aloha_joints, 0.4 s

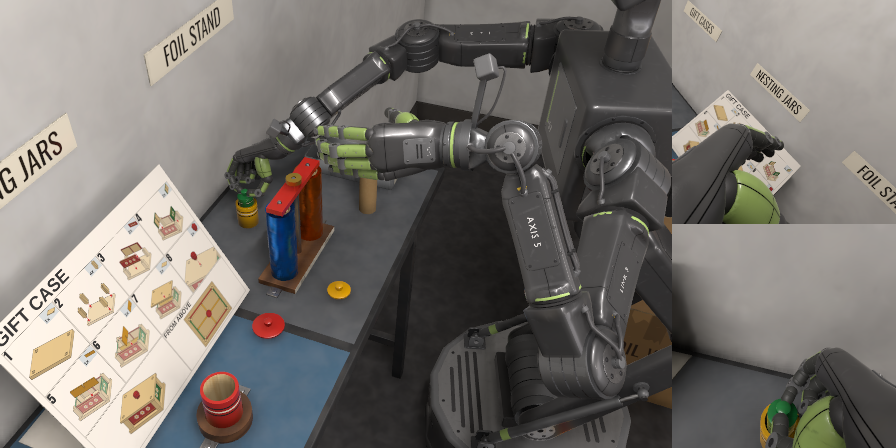R joints 86 10 -102 57 -125 45 -80, 703 0 72, 19 45 -87, 92 -39 0, 4, tips 19 33 107, 18 59 108, 6 44 67, -10 42 59, -22 41 54. L joints 41 65 7 132 64 -72 109, 453 271 435, 60 -75 -27, -79 -61 -4, 96, tips 15 12 123, 21 -106 124, 4 -106 125, -13 -107 122, -28 -104 102. Torso joints 371. Base. Camera 410 1065 942, 7 -75 -66, -100 -9 0
[0.714, 1.139, 0.116, 2.303, 1.117, -1.263, 1.896, 1.00, 0.015, 0.012, 0.123, 0.021, -0.106, 0.124, 0.004, -0.106, 0.125, -0.013, -0.107, 0.122, -0.028, -0.104, 0.102, 1.496, 0.179, -1.778, 1.002, -2.176, 0.780, -1.398, 0.04, 0.019, 0.033, 0.107, 0.018, 0.059, 0.108, 0.006, 0.044, 0.067, -0.010, 0.042, 0.059, -0.022, 0.041, 0.054, 0.371, 0.000, 0.000, 0.000]

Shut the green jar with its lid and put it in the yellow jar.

[0.714, 1.139, 0.116, 2.303, 1.117, -1.263, 1.896, 1.00, 0.015, 0.012, 0.123, 0.021, -0.106, 0.124, 0.004, -0.106, 0.125, -0.013, -0.107, 0.122, -0.028, -0.104, 0.102, 1.463, 0.166, -1.788, 0.973, -2.200, 0.750, -1.386, 0.01, 0.019, 0.034, 0.106, 0.019, 0.057, 0.107, 0.006, 0.044, 0.067, -0.010, 0.042, 0.060, -0.022, 0.041, 0.054, 0.371, 0.000, 0.000, 0.000]
